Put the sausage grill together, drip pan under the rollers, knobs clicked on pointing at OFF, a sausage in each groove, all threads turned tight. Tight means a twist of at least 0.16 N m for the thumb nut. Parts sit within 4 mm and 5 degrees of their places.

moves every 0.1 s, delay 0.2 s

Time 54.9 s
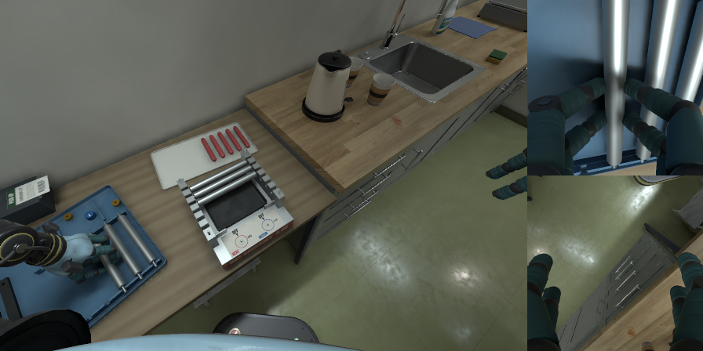C554 R602570292500600500404500529112t519434631i519566631m481566631r481434631e628549228 L401647291515598515568479570012t519514629i519486631m481486630r481514630e378560215

L517468508495512505500e494498516
L530464514492520509500e487496539
L540463519490527513500e484494563
L546462522490532517500e486490582
L549462523491534519500
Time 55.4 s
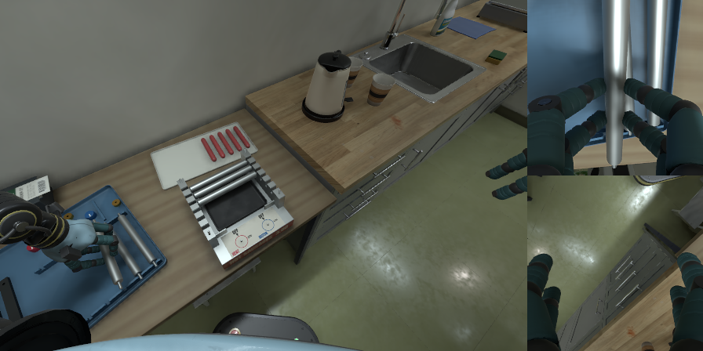C554 R602570292500600500404500529112t519434631i519566631m481566631r481434631e628549229 L410634295507600505583492555012t519514629i519486631m481486630r481514630e375558226

L549463522494534519500
L550465521495533519500
L551470521498533520500
L553476521500533520500
L555485522502534520500
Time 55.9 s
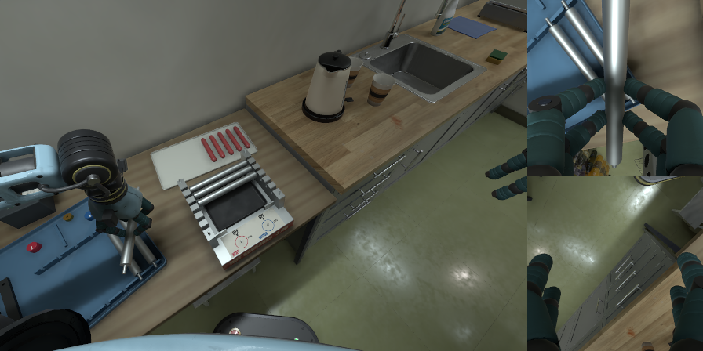C554 R602571291500600500404500529112t519434631i519566631m481566631r481434631e628549228 L430619304477597499597523507012t519514629i519486631m481486630r481514630e378550267

L557492523503534520500e569483576
L558500523505534519500e577489565
L558506523508534518500e580494552
L557512522510534517500t500472484i500543466
L555516522512534516500
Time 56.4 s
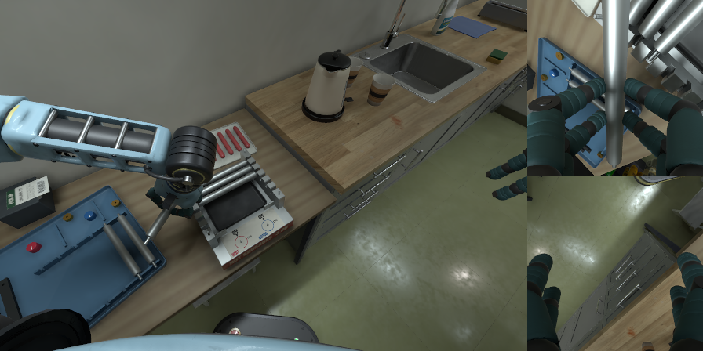C554 R602571291500600500404500529112t519434631i519566631m481566631r481434631e627549227 L454615315453585522577552463012t519514629i519486631m481486630r481514630e408544300

L551519521512532514500
L546520518512530512500
L535518514510524508500
L524514510508517505500
L512508505505510502500
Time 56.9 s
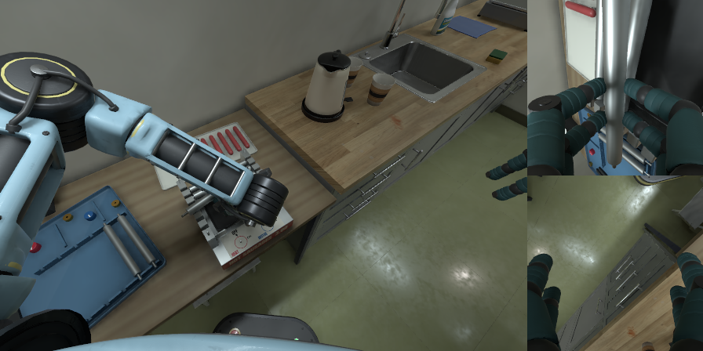C554 R602571291500600500404500529112t519434631i519566631m481566631r481434631e627549228 L476623325454568557541574447012t519514629i519486631m481486630r481514630e437547308

hold
hold
hold
hold
hold
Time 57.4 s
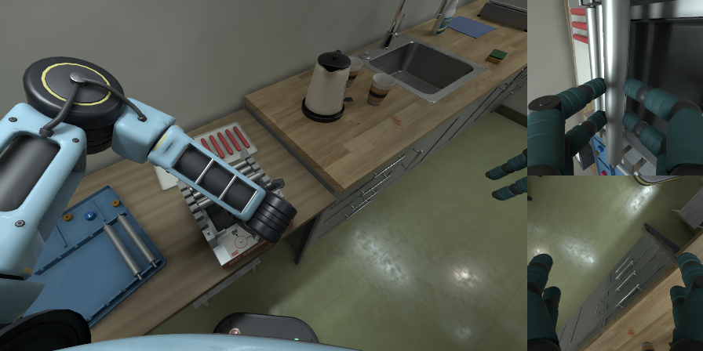C554 R602571291500600500404500529112t519434631i519566631m481566631r481434631e627549228 L480625327458564564535577446012t519514629i519486631m481486630r481514630e441548309

hold
L498500499t500473485m500542467
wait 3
L499504499
L500508500500499500500
L500512500
L500513499
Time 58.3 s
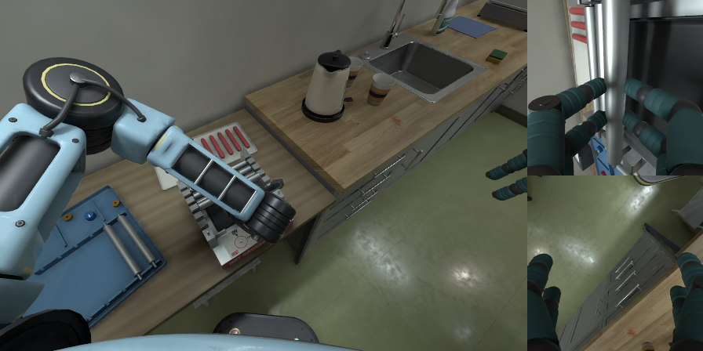C554 R602571291500600500404500529112t519434631i519566631m481566631r481434631e627549228 L479626327458564564536577447012t519514630i519486631m481486630r481514630e441549309

L499513499
L499511499t500479490i500535477m500534478r500467480
L499507499t500493497i500514494m500513494r500488495
Lt500501500i500499500m500499500r500501500
Lt500503500i500497500m500497500r500503500
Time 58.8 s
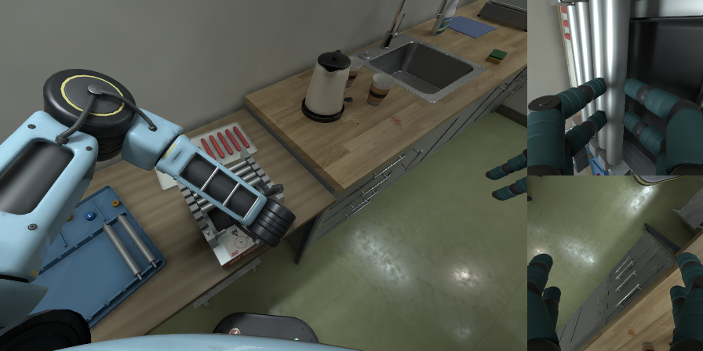C554 R602571291500600500404500529112t519434631i519566631m481566631r481434631e627549228 L479631327457564564536577447013t519515630i519485631m481485630r481514630e443552309

L499500499
hold
hold
Lt500499500
hold
hold
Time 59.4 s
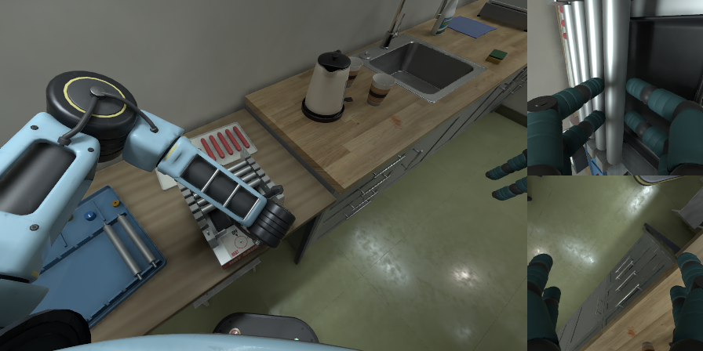C554 R602571291500600500404500529112t519434631i519566631m481566631r481434631e627549228 L479632327457564564536577447019t519518630i519482631m481482631r481517630e443553309

hold
L502494496
L503487492
L502478489498496498500
L498471488496491497500t500503500i500496500m500497500r500502500
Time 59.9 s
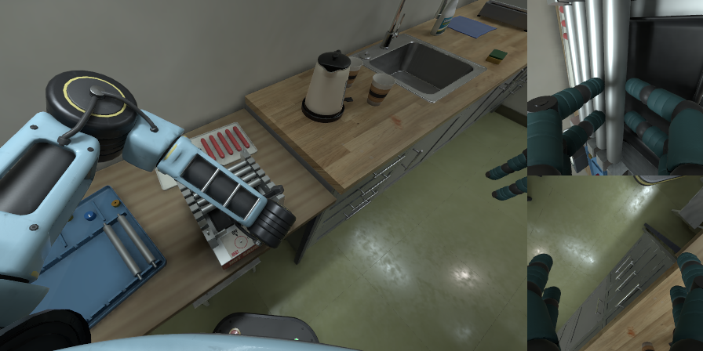C554 R602571291500600500404500529112t519434631i519566631m481566631r481434631e627549228 L480630326457564564536577447018t519517630i519482631m481482631r481517630e443552309

L488465489492483493500r500503500e480474498
L477462489489475490500t500504501m500497500r500504501e465477496
L463469488488470486500e447485492
L452480485488467484500t500502501
L444491483489465483500m500499500
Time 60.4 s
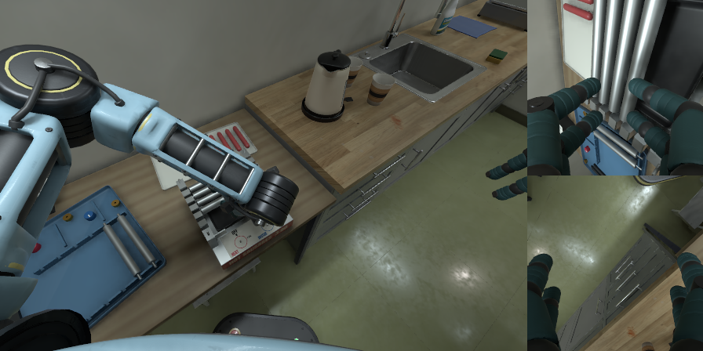C554 R602571291500600500404500529112t519434631i519566631m481566631r481434631e627549228 L474616321452576543558565451026t519521631i519479631m481479631r481521631e431544308

L440497481490465482500
L439502480492465481500
L440506480494465480500
L441512480497464479500
L442517480499464479500
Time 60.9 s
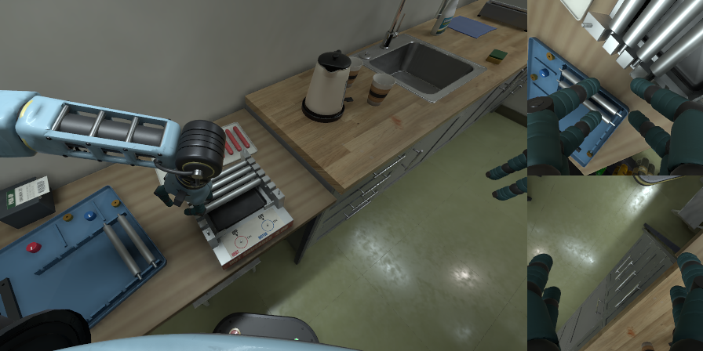C554 R602571291500600500404500529112t519434631i519566631m481566631r481434631e627549227 L449615312464593508591537483027t519522631i519478631m481478631r481521631e397546292

L444523480501465480500
L446528480503465480500
L448531481505465480500
L449534481508466481500
L452533481510468483500e497510414
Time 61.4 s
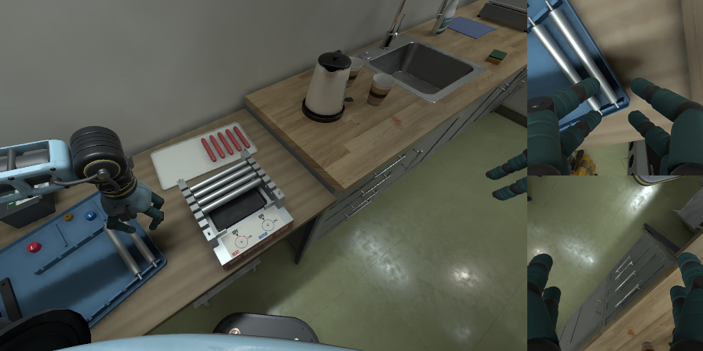C554 R602570291500600500404500529112t519434631i519566631m481566631r481434631e628549228 L426626304495600498594506535027t519522631i519478631m481478631r481521631e374554254

L456531483510470486500e504509425
L466524487509476490500
L476517490506483493500
L487509494504491496500
hold
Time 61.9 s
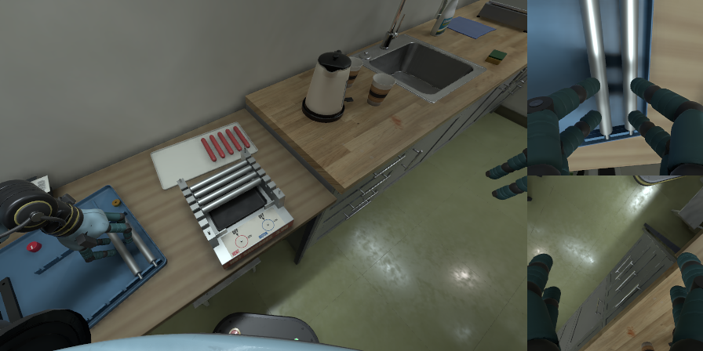C554 R602570292500600500404500529112t519434631i519566631m481566631r481434631e628549228 L409638298514598513571481568027t519522631i519478631m481478631r481521631e375557225

hold
hold
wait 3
L501499500
hold
hold
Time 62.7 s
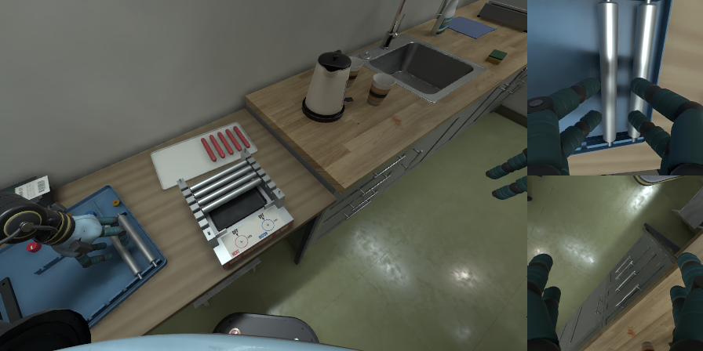C554 R602570292500600500404500529112t519434631i519566631m481566631r481434631e628549228 L408639298515598515568479570027t519522631i519478631m481478631r481521631e375557223

hold
L500506499t500499500i500501500r500499500
L500512499m500501500
L500517499
L499518499
L499517499
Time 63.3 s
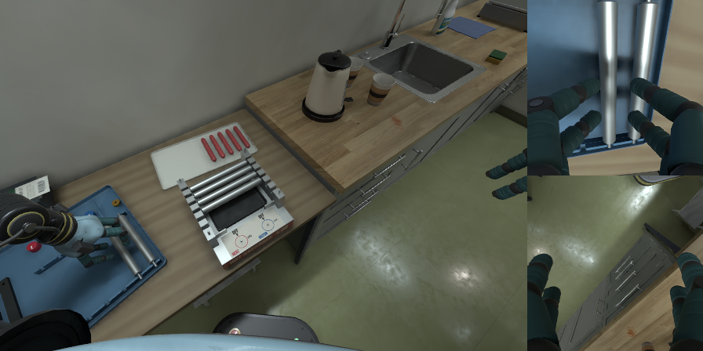C554 R602570292500600500404500529112t519434631i519566631m481566631r481434631e628549228 L408641298515598515568479570026t519521631i519479631m481479631r481521631e375557225

L500515498e497494512
L500510499500500501500e498496510
Le499498507
hold
Lt500495500i500504500m500504500r500495500
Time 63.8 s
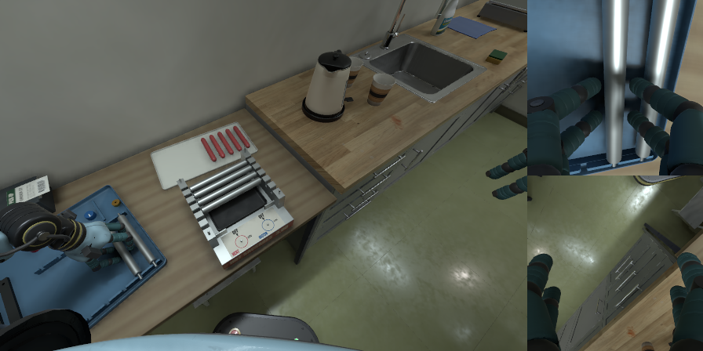C554 R602570292500600500404500529112t519434631i519566631m481566631r481434631e628549228 L408648298514598515568479570025t519521631i519479631m481479631r481521631e374556229

hold
Lt500495500i500504500r500495500
Lt500495500i500504500m500504500r500495500
Lt500499500i500501500m500500501r500499500
Lt500488495i500519492m500518493r500482492
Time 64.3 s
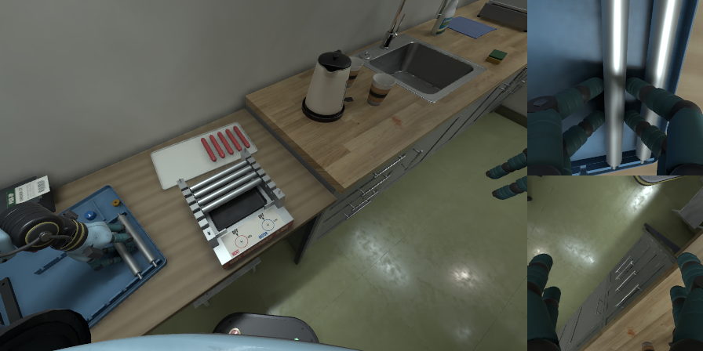C554 R602570292500600500404500529112t519434631i519566631m481566631r481434631e628549228 L408648298514598515568480570017t519516631i519482631m481482631r481516631e374556229

Lt500477487i500535479m500535480r500466479
Lt500470480i500544467m500543467r500457467
Lt500471482i500543468m500542468
Lr500459469
hold
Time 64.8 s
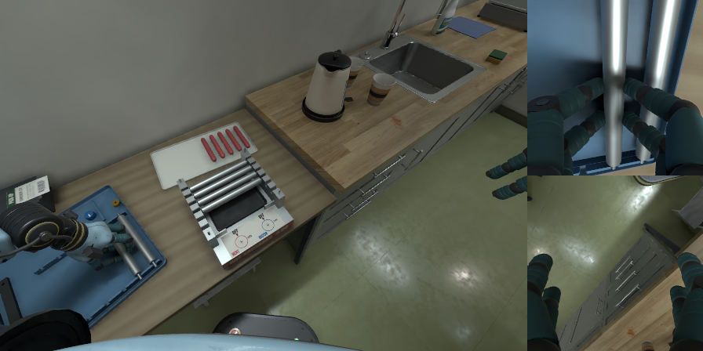C554 R602570292500600500404500529112t519434631i519566631m481566631r481434631e628549228 L408648298514598515568480570012t519513630i519484630m481484630r481513630e374556229

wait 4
L499500498
hold
hold
hold
L500491499
L501482500499501500500
L509472503497507503500
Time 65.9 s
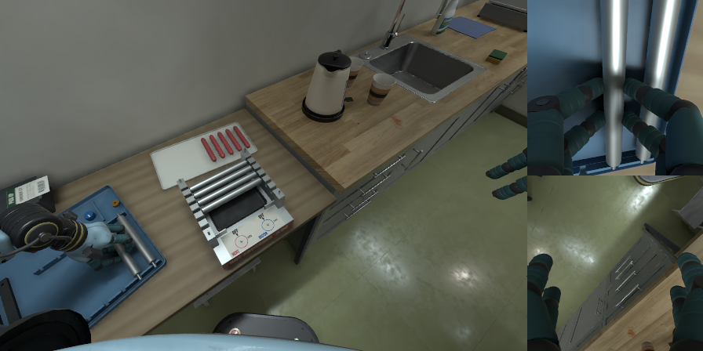C554 R602570292500600500404500529112t519434631i519566631m481566631r481434631e628549228 L408648297514598515568480570012t519513630i519484630m481484630r481513630e374555228

L520466506494515507500t500473484m500542468
L534461511491524512500
L544458515490531516500
L550457517490535519500
L552458517491537521500
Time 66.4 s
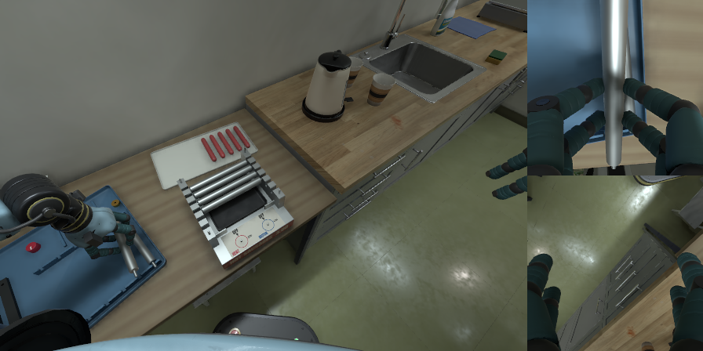C554 R602570292500600500404500529112t519434631i519566631m481566631r481434631e628549228 L417633301504600503585495552012t519513630i519484630m481484630r481513630e373555240

Re500500500 L553459516494538522500e528488596
L554462515496538522500e542483594
L556469515499538522500e556480589
L558478516501537523500
L562490516504537522500e581482573
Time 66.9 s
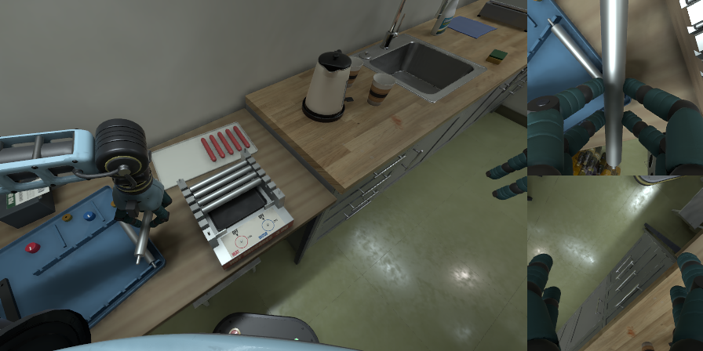C554 R602570291500600500404500529112t519434631i519566631m481566631r481434631e628549228 L440616308471596501596529497012t519513630i519484630m481485630r481513630e386549280

L563500516507537521500e590476560
L562511515510538520500e595479546
L559519515512538519500e594490531
L555525514513536516500
L550526513513534513500
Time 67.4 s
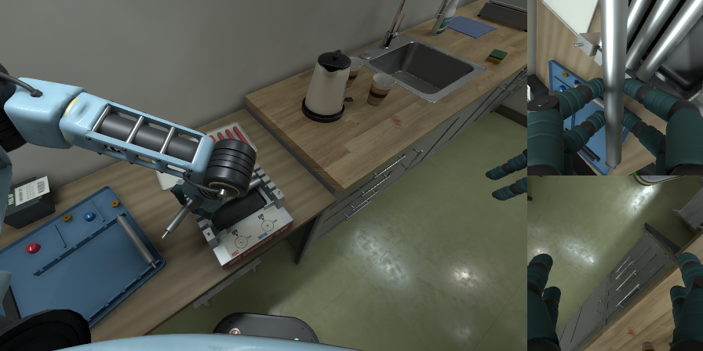C554 R602571291500600500404500529112t519434631i519566631m481566631r481434631e627549228 L466616316450579534566561455012t519513630i519484630m481485630r481513630e424542306

L539522510511527509500
L527516506508520506500
L515509503505511503500
hold
Lt499473485i500543467m500542467r500460470
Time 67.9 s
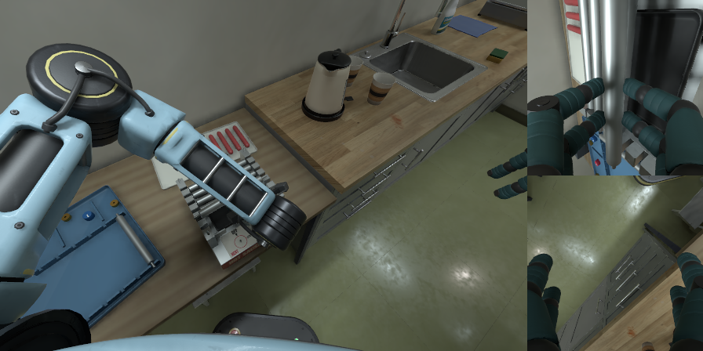C554 R602570291500600500404500529112t519434631i519566631m481566631r481434631e627549228 L482623321456565562537576447012t519513630i519484630m481485630r481513630e445544308

L499501499
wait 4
L498500499
hold
hold
hold
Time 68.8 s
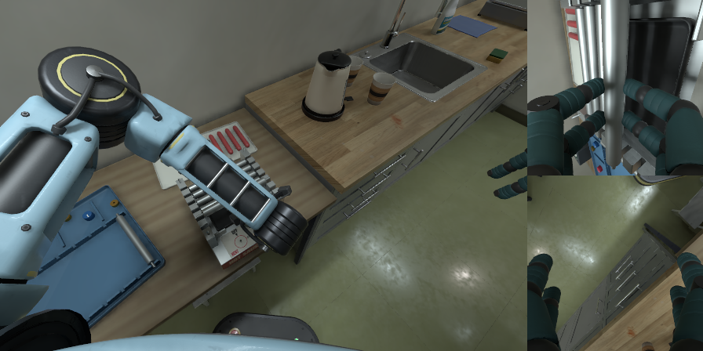C554 R602570291500600500404500529112t519434631i519566631m481566631r481434631e627549228 L483624321457564564536577446012t518513630i519485630m481485630r481513630e447545308

L499503500
L500508500
L500512500
L500512500
L499512499
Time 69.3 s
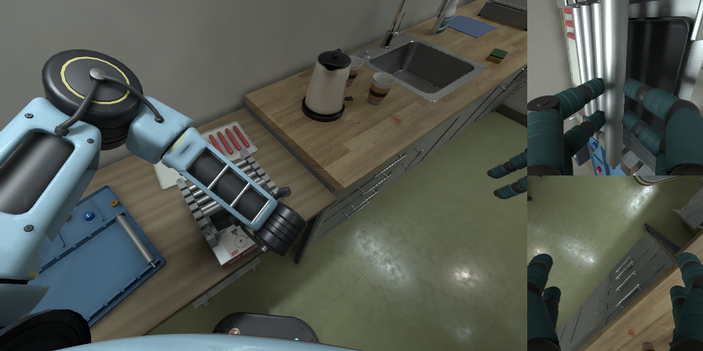C554 R602570291500600500404500529112t519434631i519566631m481566631r481434631e627549228 L483626322457564563536577446012t518513630i519485630m481485630r481513630e448546308

L499511499t500479490i500535478m500535478r500467480
L499508499t500493497i500513495m500513495r500488495
Lt500501500i500499500m500499500r500501500
Lt500503500i500497500m500497500r500503500
hold
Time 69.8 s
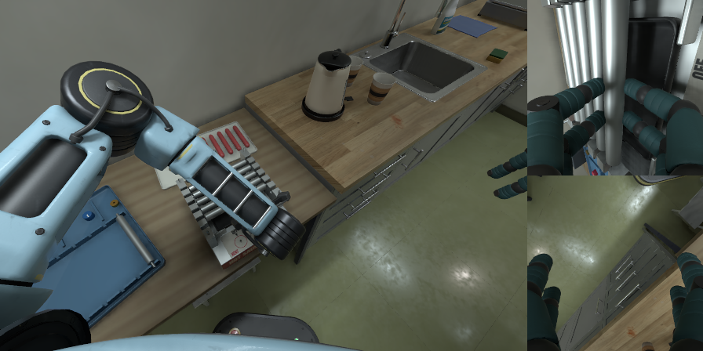C554 R602570291500600500404500529112t519434631i519566631m481566631r481434631e627549228 L483631322457564564536577447015t518515630i519484631m481483631r481515631e450549308

hold
hold
hold
hold
L501493496
L504486492
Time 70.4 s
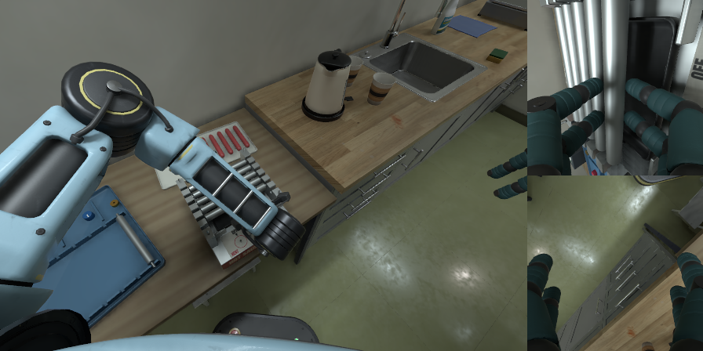C554 R602570291500600500404500529112t519434631i519566631m481566631r481434631e627549228 L483631322457564564536577446019t518517630i519481630m481481631r481517630e449549308

L506477490498496498500
L504471491496492496500t500501500r500501500
L497469494493485494500t500502500i500499500m500499500r500502500e485478500
L487472496491480492500e477476499
L471480496489475489500t500502501r500502501e460480498
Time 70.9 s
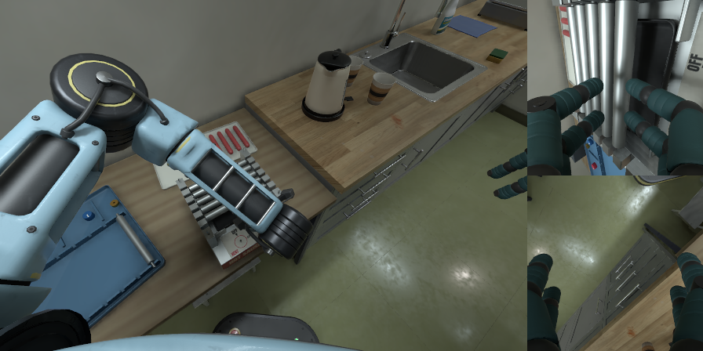C554 R602570291500600500404500529112t519434631i519566631m481566631r481434631e627549228 L485623319456568559541574446020t518518630i519481630m481481631r481517630e447544308

L457487495488471486500e441489495
L445491494488468483500e422497489
L439493492489465480500e412501478
L436496491491464478500
L437500490493463478500
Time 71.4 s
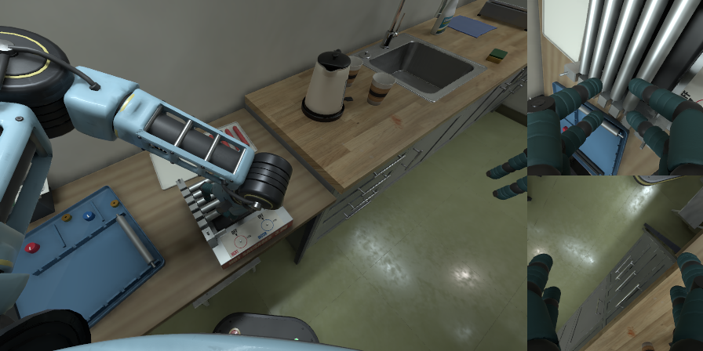C554 R602570291500600500404500529112t519434631i519566631m481566631r481434631e627549228 L469617316454585527574553459023t518520631i519481631m481480631r481520631e420540304

L438506491496463477500
L439512491498463477500
L440519490501464477500
L442525490503464478500
L444530490506464478500
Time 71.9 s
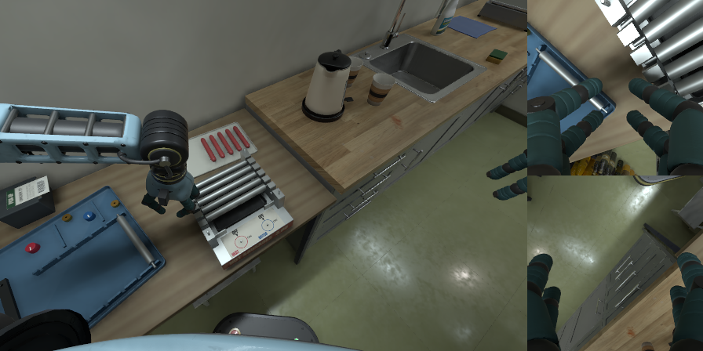C554 R602570291500600500404500529112t519434631i519566631m481566631r481434631e628549228 L443619312481598500598519505023t518520631i519481631m481480631r481520631e384547277

L446533490508464479500
L449534490510466481500
L454532490511468484500
L463526492509475488500
L474518494507482492500
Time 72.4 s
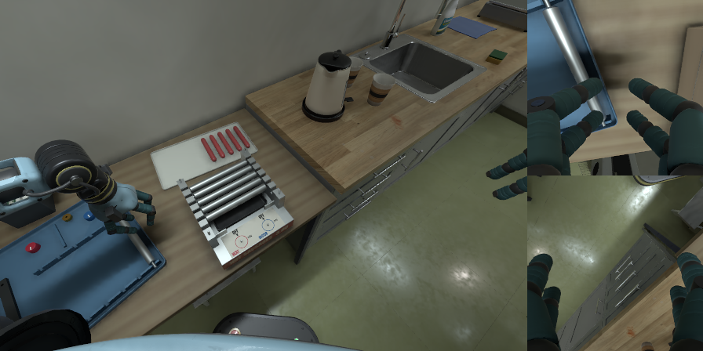C554 R602570291500600500404500529112t519434631i519566631m481566631r481434631e628549228 L421633309512599509582485555023t518520631i519481631m481480631r481520631e373557240

L486509497
L494504498502496499500
L499500499501499500500
hold
hold
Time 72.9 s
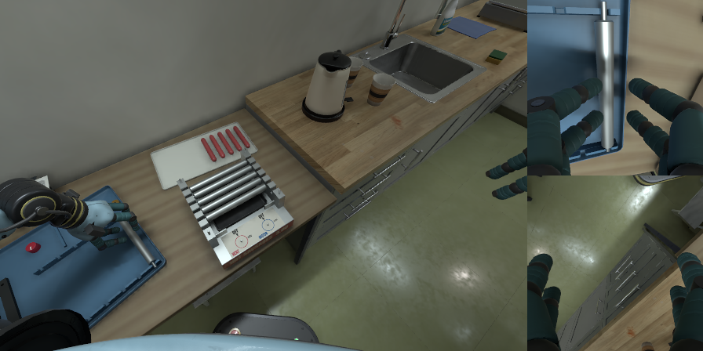C554 R602570292500600500404500529112t519434631i519566631m481566631r481434631e628549228 L412639307519596520567473569023t518520631i519481631m481480631r481520631e374557231

hold
hold
hold
L501500500
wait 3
L503504495t500501500i500498501m500499501r500501500
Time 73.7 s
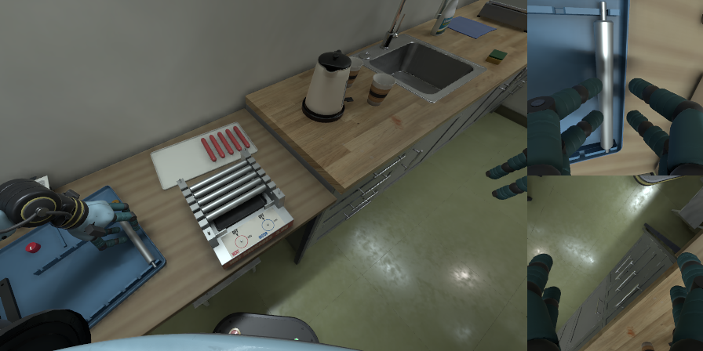C554 R602570292500600500404500529112t519434631i519566631m481566631r481434631e628549228 L412639307519596520567473569023t518520631i519481631m481480631r481520631e373557231

L506509491
L507515490m500499500
L505517492
L502518494
L501516497e499497512
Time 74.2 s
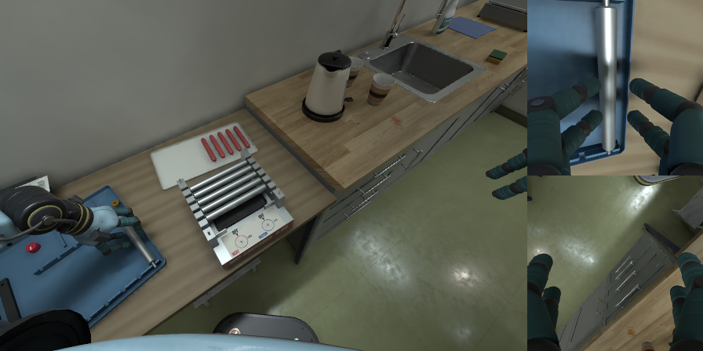C554 R602570292500600500404500529112t519434631i519566631m481566631r481434631e628549228 L414643305519596520567473569026t518521631i519479631m481479631r481521631e373557232

Le499496509
L500504499
hold
L500500499t500495500i500506500m500504500r500494500
hold
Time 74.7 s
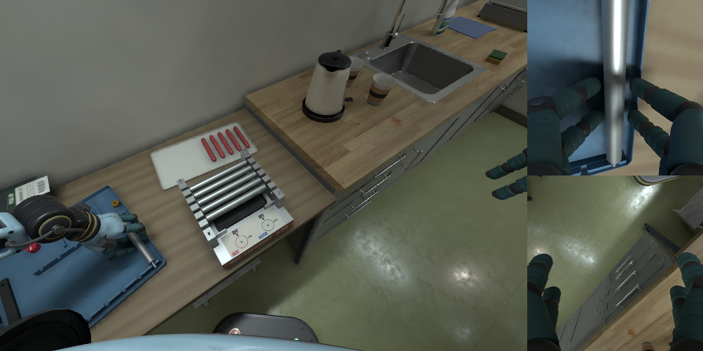C554 R602570292500600500404500529112t519434631i519566631m481566631r481434631e628549228 L414648304519596520567473569026t518521631i519479631m481479631r481521631e373556235

Lt500495500i500506499m500504500r500494499
Lt500495500i500506499m500504500r500494499
Lt501500500i500501499m500504500r500499499
Lt500494497i500510496m500509497r500490496
Lt500482491i500528486m500526487r500472486
Lt500471484i500541472m500539473r500459472
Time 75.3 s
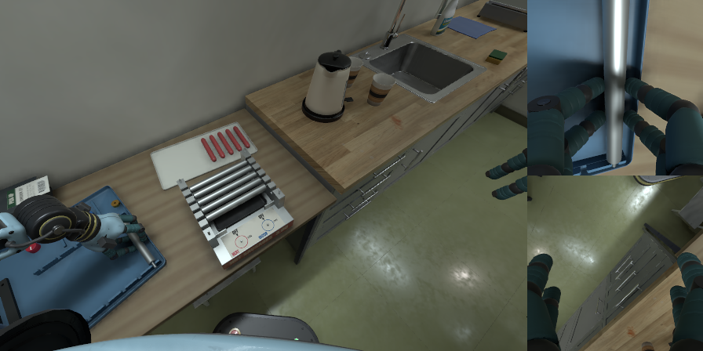C554 R602570292500600500404500529112t519434631i519566631m481566631r481434631e628549228 L414648304519596520567473569017t519516631i519483631m481484631r481516631e373556235

Lt500470482i500544467m500542468r500457467
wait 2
L500492499t500472483
L501483500500501500500
L508472501498507502500
L518464503495514506500
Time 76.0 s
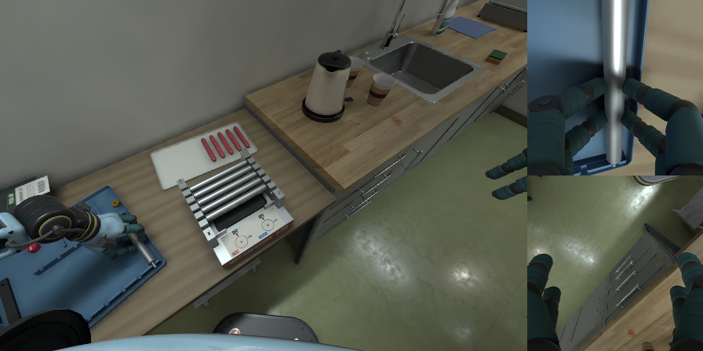C554 R602570292500600500404500529112t519434631i519566631m481566631r481434631e628549228 L414646304519596520567473569011t519513630i519486631m481485630r481513630e373556234

L531459505492524511500
L540456508490531515500
L546455508490536518500
L549454508491538520500
L550455508494538521500
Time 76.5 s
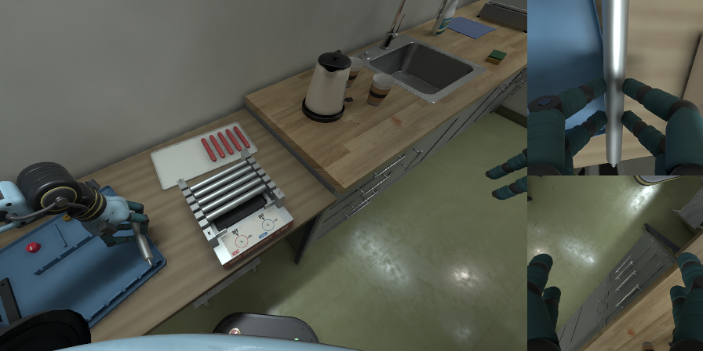C554 R602570292500600500404500529112t519434631i519566631m481566631r481434631e628549228 L425630306509599506587489548011t519513630i519486631m481485630r481513630e373555250

L550457507496538521500e537479584
L552467507499538521500e549476581
L554479507501538522500
L558496507504538521500
L561508507506538520500
